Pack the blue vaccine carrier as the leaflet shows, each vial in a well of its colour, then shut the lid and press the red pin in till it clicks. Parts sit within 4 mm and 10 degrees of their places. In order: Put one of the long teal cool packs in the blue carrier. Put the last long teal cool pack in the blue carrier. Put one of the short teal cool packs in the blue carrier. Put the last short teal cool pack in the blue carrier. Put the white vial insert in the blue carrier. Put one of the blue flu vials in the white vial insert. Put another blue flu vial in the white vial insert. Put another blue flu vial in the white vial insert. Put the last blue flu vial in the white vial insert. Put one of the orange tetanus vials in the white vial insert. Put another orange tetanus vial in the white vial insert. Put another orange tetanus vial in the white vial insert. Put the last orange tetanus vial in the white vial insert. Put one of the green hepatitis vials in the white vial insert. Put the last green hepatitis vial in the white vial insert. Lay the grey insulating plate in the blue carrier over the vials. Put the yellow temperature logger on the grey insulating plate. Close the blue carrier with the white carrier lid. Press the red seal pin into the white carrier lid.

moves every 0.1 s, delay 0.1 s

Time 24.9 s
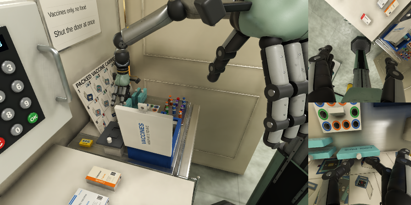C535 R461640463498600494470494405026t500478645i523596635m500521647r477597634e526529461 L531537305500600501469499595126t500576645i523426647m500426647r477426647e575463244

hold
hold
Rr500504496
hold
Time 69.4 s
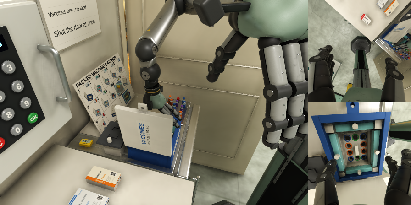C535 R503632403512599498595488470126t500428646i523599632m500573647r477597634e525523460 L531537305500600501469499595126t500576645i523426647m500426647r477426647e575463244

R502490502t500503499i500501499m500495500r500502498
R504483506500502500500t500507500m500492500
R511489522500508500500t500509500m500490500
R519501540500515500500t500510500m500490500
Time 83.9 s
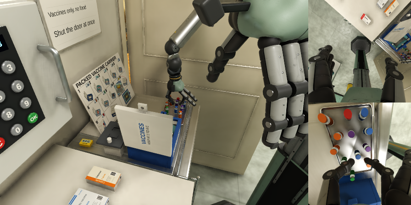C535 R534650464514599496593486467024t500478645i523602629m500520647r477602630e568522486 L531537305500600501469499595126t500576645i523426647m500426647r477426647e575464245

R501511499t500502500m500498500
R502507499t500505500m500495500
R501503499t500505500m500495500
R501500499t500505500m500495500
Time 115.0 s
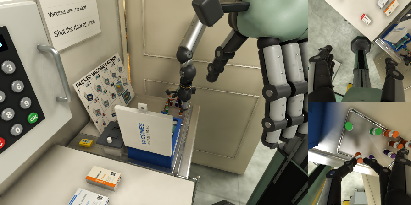C535 R539649453498599514482486597013t500485645i523595636m500516647r477599632e566522485 L531537305500600501469499595126t500576645i523426647m500426647r477426647e575463244

R497455494501499500500
R491456488502498500500
R481468474503497500500
R470482461504495501500
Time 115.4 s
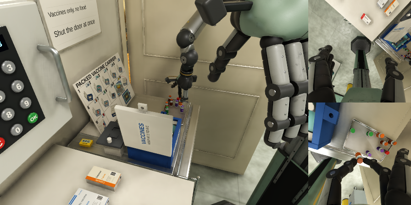C535 R536631450497599516480484597013t500485645i523595636m500516647r477599632e575517487 L532537305500600501469499595126t500576645i523426647m500426647r477426647e575463244

R463493454505494501500
R463498453505494501500
R464499452505493502500e430518460
R466499451505493502500e431508451
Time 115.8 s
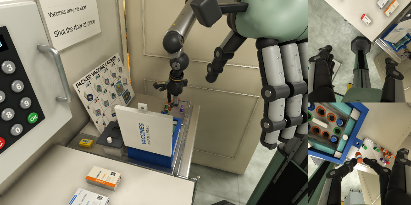C535 R519628430494597522472477593013t500485645i523595636m500516647r477599632e548526478 L531537305500600501469499595126t500576645i523426647m500426647r477426647e575463245

R467499452505494502500e433493442
R468501454506494502500e439484437
R469507457505494502500e451486436
R472515461504494502500e463493441
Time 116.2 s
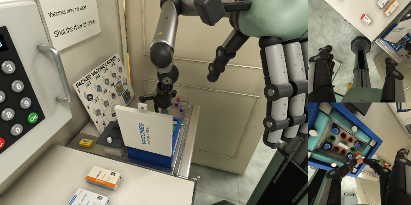C535 R503629410488595529464469588013t500485645i523595636m500516647r477599632e520524454 L531537305500600501469499595126t500576645i523426647m500426647r477426647e575463244

R481526473503496501500e476505455
R491535485501498501500
R498533495
R502523500
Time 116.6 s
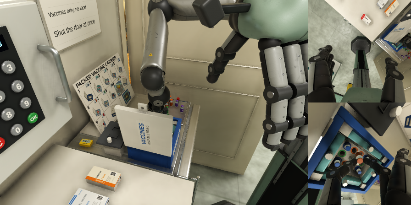C535 R495641400486594532460465585013t500485645i523595636m500516647r477599632e508526433 L531537305500600501469499595126t500576645i523426647m500426647r477426647e575463245

R502512500
hold
hold
hold
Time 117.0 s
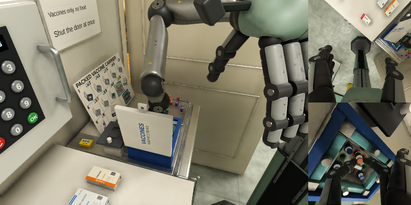C535 R495646400485594532460465585013t500485645i523595636m500516647r477599632e508530431 L531537305500600501469499595126t500576645i523426647m500426647r477426647e575463245

hold
hold
hold
R502501499501499501500
R502503497
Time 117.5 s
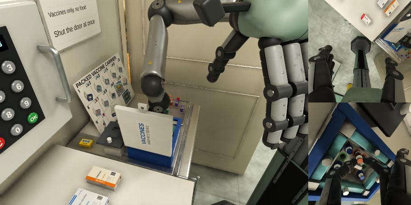C535 R495646400485594532460465585013t500485645i523595636m500516647r477599632e508530432 L531537305500600501469499595126t500576645i523426647m500426647r477426647e575463245

R502503497
R501502498
R502502498
R503501498
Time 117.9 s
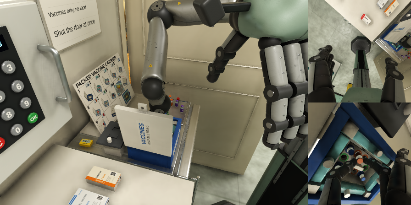C535 R495648399484593532460464584013t500485645i523595636m500516647r477599632e508531430 L531537305500600501469499595126t500576645i523426647m500426647r477426647e575463245

R502501499499499500500
R500502501498499500500
R500503502498500499500
R501503502
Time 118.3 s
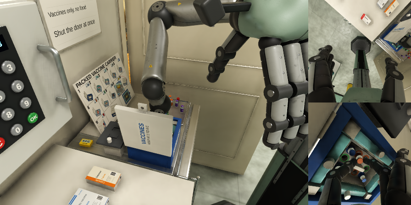C535 R495649399484594530459466585013t500485645i523595636m500516647r477599632e508532431 L531537305500600501469499595126t500576645i523426647m500426647r477426647e575463245

R501502501499500500500
hold
hold
hold
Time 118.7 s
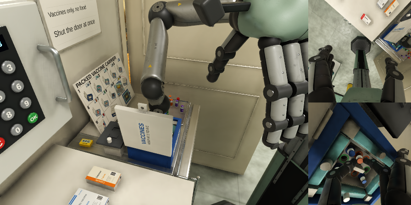C535 R495650400485594529459467585013t500485645i523595636m500516647r477599632e509532432 L531537305500600501469499595126t500576645i523426647m500426647r477426647e575463245

R501498499t500501500i500502498m500498500
Rt500501500i500501500m500499500
Rt500499500m500501500
hold
Rt500498500i500500501m500501500
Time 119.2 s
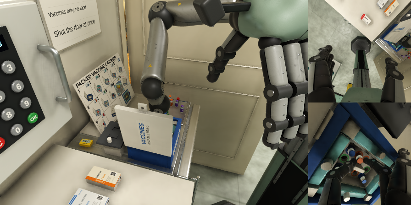C535 R495650399485594529459467585014t500485645i523594636m500516647r477599632e509532432 L531537305500600501469499595126t500576645i523426647m500426647r477426647e575463245

Ri500498502m500502500
Rt500497500i500499501
Ri500504496m500501500r500502499
Ri500507494m500500499r500502498
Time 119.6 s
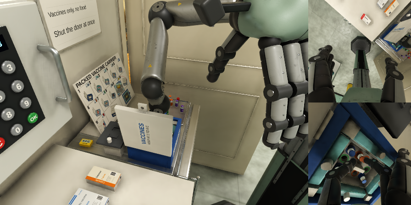C535 R495650399485594529459467585018t500483645i523594637m500518647r477599632e509532432 L531537305500600501469499595126t500576645i523426647m500426647r477426647e575463245

R501498500i500504496m500499499r500502498
R501490500500501500500r500503497
R502480502500502500500t500499499i500504497m500501500
R505471513499508499500t500497499i500504497m500502500
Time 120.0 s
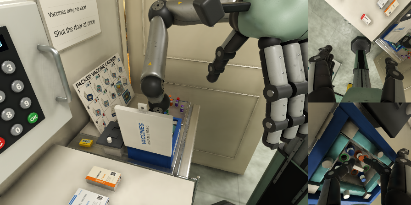C535 R495647400485594529460467585019t500481645i523595636m500518646r477599632e509531433 L531537305500600501469499595126t500576645i523426647m500426647r477426647e575463245

R508466527499516499500i500504496
R513476541498525499500t500498500i500504496
R516490551496532499500i500504496m500501500
R517497557496535499500i500506495e536496550
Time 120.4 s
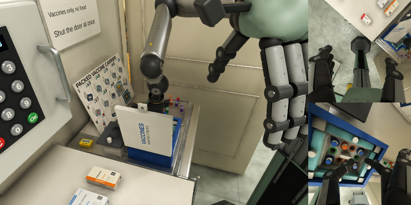C535 R500636413495596529486470594023t500479645i523597634m500519646r477599632e514524446 L531537305500600501469499595126t500576645i523426647m500426647r477426647e575463245

R517499558496535500500e541495548
R518499557496535501500i500503497
R519498556497535501500i500502498
R519497556497535502500
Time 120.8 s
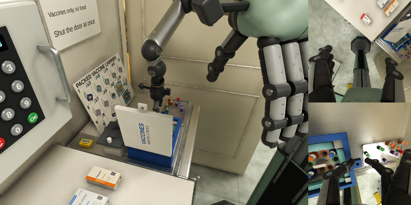C535 R508636439508597521538477590024t500478645i523601631m500520647r477599632e534523468 L531537306500600501469499595126t500576645i523426647m500426647r477426647e575463245

R519498556497535502500
R519499556497535502500
R518502556498534503500
R515514546498529503500
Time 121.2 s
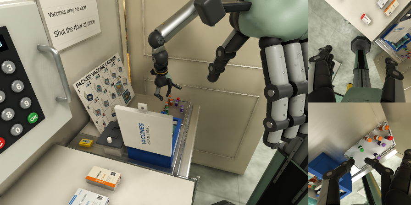C535 R517636463514599510580483558024t500478645i523602630m500520647r477599632e557523482 L531537305500600501469499595126t500576645i523426647m500426647r477426647e575463244

R512527533499521502500
R507528518500512501500
R503523506
R502514500500501500500
